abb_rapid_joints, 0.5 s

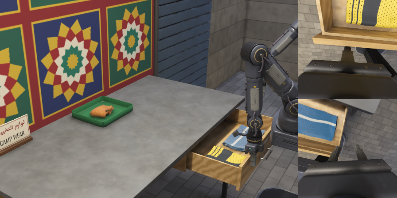R joints 18 18 19 130 -41 41 13, 331 -227 873, 0 0 -100, 35 -94 0, 50. L joints 27 32 -33 140 -30 -2 -22, 166 372 748, -9 0 -100, 1 -100 0, 0. Torso joints 489. Base. Camera -246 1898 1714, 51 -77 -39, -83 -55 1
T_ROB_R: MoveAbsJ [18.2,17.9,19.2,129.9,-41.2,40.9,13.3], vmax, fine, tool0;
T_ROB_R: g_MoveTo 50.3;
T_ROB_L: MoveAbsJ [26.6,32.3,-32.9,140.3,-30.2,-1.7,-21.8], vmax, fine, tool0;
T_ROB_L: g_MoveTo 0.0;
Set_torso [489.4];
Set_base [0.0,0.0,0.0];

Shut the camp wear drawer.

T_ROB_R: MoveAbsJ [18.2,18.1,19.2,129.7,-41.2,41.0,13.3], vmax, fine, tool0;
T_ROB_L: MoveAbsJ [32.4,32.9,-22.4,137.8,-30.2,-12.3,-19.4], vmax, fine, tool0;
Set_base [-0.2,0.0,0.1];
